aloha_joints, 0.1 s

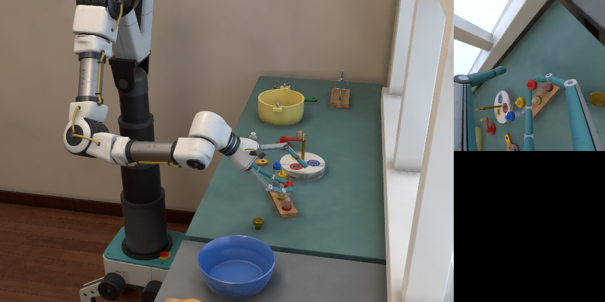R joints 0 33 14 94 -114 62 -44, 593 -332 100, 66 38 -64, -56 -32 -77, 53, tips 0 -63 199, 16 8 200, -16 8 200. Torso joints 501. Base. Camera 813 -1703 927, -24 85 -47, 96 27 -1
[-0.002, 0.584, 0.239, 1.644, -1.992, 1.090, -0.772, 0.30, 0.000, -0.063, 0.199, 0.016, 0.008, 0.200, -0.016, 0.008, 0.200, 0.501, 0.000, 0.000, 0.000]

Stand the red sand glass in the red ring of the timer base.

[0.000, 0.589, 0.242, 1.652, -1.991, 1.096, -0.763, 0.22, 0.000, -0.063, 0.200, 0.010, 0.006, 0.198, -0.010, 0.007, 0.198, 0.501, 0.000, 0.000, 0.000]
